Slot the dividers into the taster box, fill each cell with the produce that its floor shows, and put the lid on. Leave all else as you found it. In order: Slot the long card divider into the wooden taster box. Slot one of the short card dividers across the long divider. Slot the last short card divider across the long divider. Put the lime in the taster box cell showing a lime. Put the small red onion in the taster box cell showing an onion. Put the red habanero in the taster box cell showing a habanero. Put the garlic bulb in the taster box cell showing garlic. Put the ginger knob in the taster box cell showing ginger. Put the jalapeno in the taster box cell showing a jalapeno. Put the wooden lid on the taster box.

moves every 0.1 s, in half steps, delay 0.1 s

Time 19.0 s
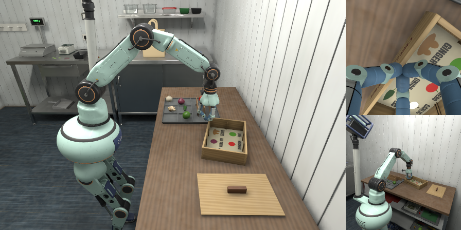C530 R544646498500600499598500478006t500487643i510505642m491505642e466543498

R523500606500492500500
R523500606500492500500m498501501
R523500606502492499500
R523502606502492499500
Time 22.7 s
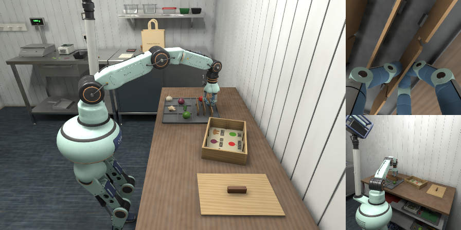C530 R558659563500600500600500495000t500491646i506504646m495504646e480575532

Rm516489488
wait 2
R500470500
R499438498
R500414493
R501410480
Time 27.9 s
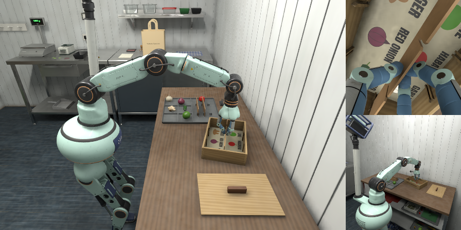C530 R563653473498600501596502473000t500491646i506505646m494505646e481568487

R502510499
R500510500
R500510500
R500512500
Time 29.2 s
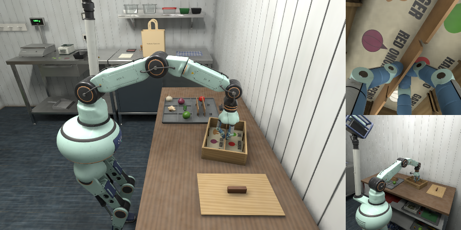C530 R563659473498600501596502473000t500491646i506505646m494505646e482571487

Rt499516491
Rt499516490
Rt499516490i482488487m515489489
Rt499510495i489493493m509493494
Rt500502499i498499499m502499499
R500498500t500498500i502501500m498501500
Rt500496500i503502500m497502500
R501488502t500493500i507503500m492504500
R500462503t500488500i509504500m490504500
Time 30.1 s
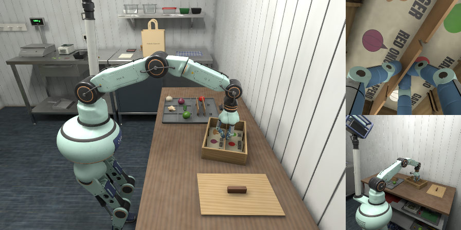C530 R563659473498600501596502473006t500488646i508507646m492507647e482571487

R499444516t500492500i508503500
R493444546499498498500t500496500i506502500
R489458579499494498500
R486478595500494500500
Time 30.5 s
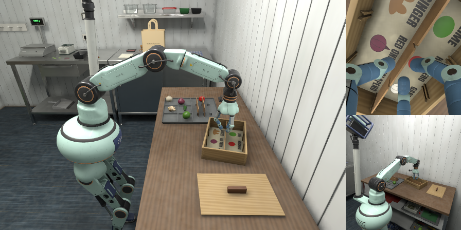C530 R562648480499600500597501474024t500479647i517510646m483510647e480565490

R486496602500494500500
R486500602500494500500
R485500604500492500500
R485500601500492500500
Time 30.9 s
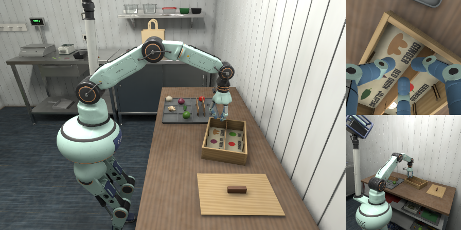C530 R559646502499600500598501479025t500479647i518510646m483511647e477557500

R486500602500494500500
R486500602500494500500
R486500602500492500500
R485500604502492499500
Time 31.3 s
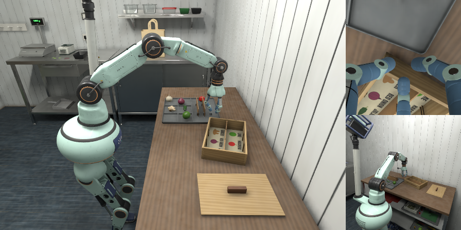C530 R556646524499600499599500484025t500479647i518510646m483511647e475555511

R485502604502494499500
R485500601500494500500
R486500602500492500500
R486500602500492500500
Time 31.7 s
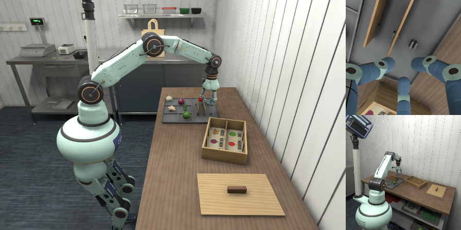C530 R552646547500600499599500489025t500479647i518510646m483511647e474556521

R484500602500494500500
R486502598502494499500
R489506586502494499500
R492516562
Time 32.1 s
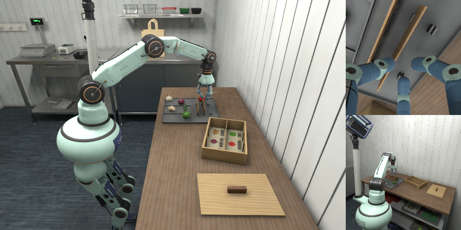C530 R549647568500600499600499494025t500479647i518510646m483511647e473560532

R495520535500498500500
R498514514
hold
hold
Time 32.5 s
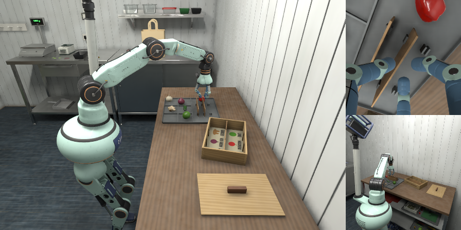C530 R548650575500600498600500496025t500479647i518510646m483511647e473564537

hold
R502520499503500500500
R500538497
R499544498501500502500
R500538500
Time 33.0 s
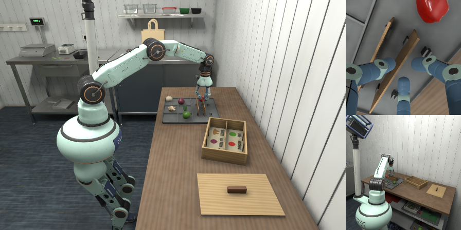C530 R548653575500600500600500496025t500479647i518510646m483511647e474566537

R500524500
hold
hold
hold
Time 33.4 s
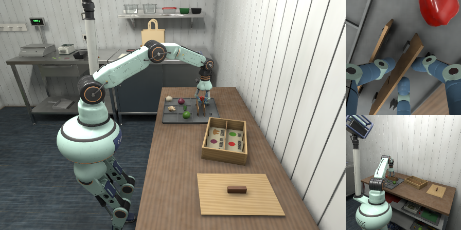C530 R548659575500600500600500496025t500479647i518510646m483511647e475568537

Rt500505500i497498500m505497500
hold
Rt500505500i497498501m505497500
Rt500505500i496498500m505496499
Rt500505500i496498500m505497500
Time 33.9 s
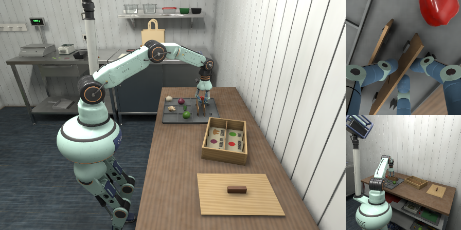C530 R548659575500600500600500496017t500484647i515509646m487508647e475568537

Rt500505500i495497500m505497500
Rt500505500i496497500m504497500
Rt500503500i496497500m505497500
Rt500500499i495497499m505496499
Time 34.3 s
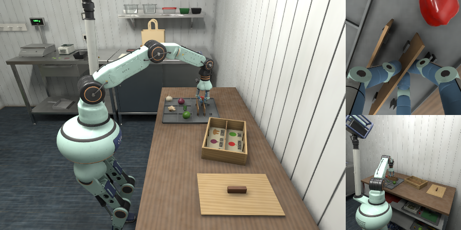C530 R548659575500600500600500496006t500489647i511506647m491506647e475568537

Rt500504498i496498498m505496497
Rt500511494i490494493m511493492
Rt500517491i485491489m516490487
Rt500517491i484490489m517488487
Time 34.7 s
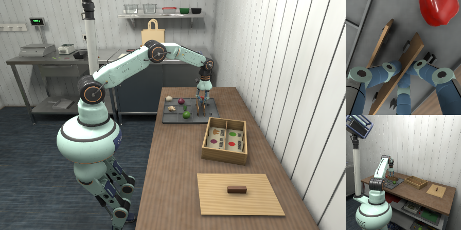C530 R548659575500600500600500496002t500489647i508505646m494504647e475568537

hold
Ri486490490
Rt500515492
hold
R500484500
R500456500
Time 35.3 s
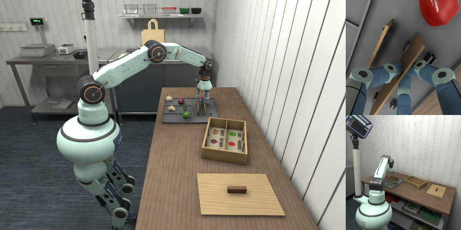C530 R548659575500600500600500496000t500491646i507504645m495504646e475568537

R499426496500498500500m515487488
R499408488500496500500
R500420466500488500500
R502454430498476501500
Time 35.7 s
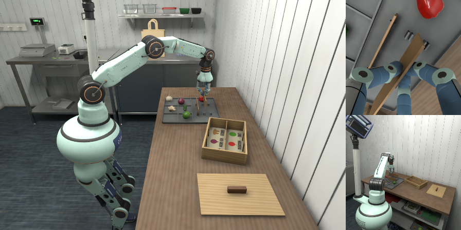C530 R548643573500600500600500498000t500491646i507504645m495504646e472562536

R501484404497466502500
R501498397498464501500i487489490m515486487
R501502397498464501500
R501502397497462502500
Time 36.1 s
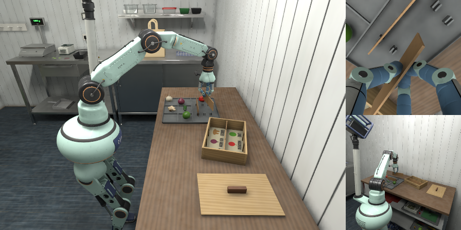C530 R548639552500600499597501523000t500491646i507504645m495504646e470553526

R501502397497462502500
R501504397497462500500
R500502395497462500500
R499502398498464501500
